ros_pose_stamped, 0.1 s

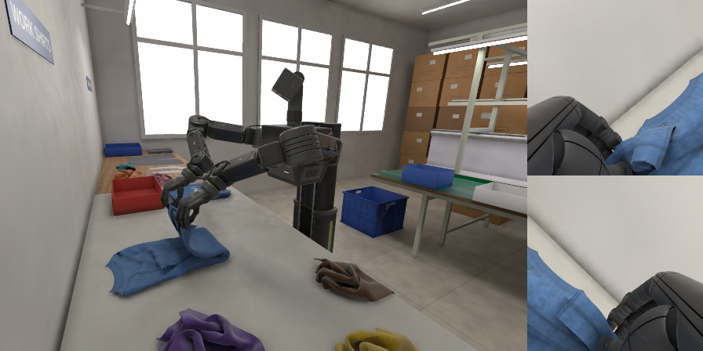R 550 -94 166, 20 0 -98, 98 -1 20, 3, tips 15 34 103, 17 50 105, 4 49 105, -10 45 102, -23 46 92. L 554 89 166, 21 0 -98, -98 1 -21, 4, tips 14 -34 103, 18 -50 105, 3 -50 105, -11 -46 103, -23 -46 92. Base. Camera 780 834 514, -55 -80 -24, -82 56 3
right_pose: {position: {x: 0.5504, y: -0.0939, z: 0.1659}, orientation: {x: 0.708, y: 0.699, z: 0.069, w: 0.072}}
right_gripper: {position: 0.0029}
right_thumb: {thumb_x: 0.0147, thumb_y: 0.0338, thumb_z: 0.1025}
right_index: {index_x: 0.0174, index_y: 0.0495, index_z: 0.1050}
right_middle: {middle_x: 0.0036, middle_y: 0.0491, middle_z: 0.1047}
right_ring: {ring_x: -0.0101, ring_y: 0.0450, ring_z: 0.1019}
right_little: {little_x: -0.0227, little_y: 0.0458, little_z: 0.0922}
left_pose: {position: {x: 0.5542, y: 0.0889, z: 0.1661}, orientation: {x: -0.699, y: 0.707, z: -0.075, w: 0.075}}
left_gripper: {position: 0.0038}
left_thumb: {thumb_x: 0.0135, thumb_y: -0.0339, thumb_z: 0.1027}
left_index: {index_x: 0.0175, index_y: -0.0504, index_z: 0.1053}
left_middle: {middle_x: 0.0034, middle_y: -0.0503, middle_z: 0.1047}
left_ring: {ring_x: -0.0112, ring_y: -0.0457, ring_z: 0.1029}
left_little: {little_x: -0.0234, little_y: -0.0464, little_z: 0.0918}
base: {forward: 0.0000, left: 0.0000, turn_left: 0.000}

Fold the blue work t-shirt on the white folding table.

right_pose: {position: {x: 0.5899, y: -0.0947, z: 0.1240}, orientation: {x: 0.707, y: 0.698, z: 0.077, w: 0.082}}
right_gripper: {position: 0.0000}
right_thumb: {thumb_x: 0.0144, thumb_y: 0.0464, thumb_z: 0.0976}
right_index: {index_x: 0.0167, index_y: 0.0402, index_z: 0.1016}
right_middle: {middle_x: 0.0041, middle_y: 0.0450, middle_z: 0.1031}
right_ring: {ring_x: -0.0100, ring_y: 0.0445, ring_z: 0.1017}
right_little: {little_x: -0.0226, little_y: 0.0458, little_z: 0.0922}
left_pose: {position: {x: 0.5945, y: 0.0882, z: 0.1241}, orientation: {x: -0.699, y: 0.707, z: -0.081, w: 0.079}}
left_gripper: {position: 0.0000}
left_thumb: {thumb_x: 0.0145, thumb_y: -0.0477, thumb_z: 0.0967}
left_index: {index_x: 0.0168, index_y: -0.0413, index_z: 0.1016}
left_middle: {middle_x: 0.0037, middle_y: -0.0462, middle_z: 0.1031}
left_ring: {ring_x: -0.0110, ring_y: -0.0446, ring_z: 0.1025}
base: {forward: 0.0001, left: 0.0000, turn_left: 0.000}
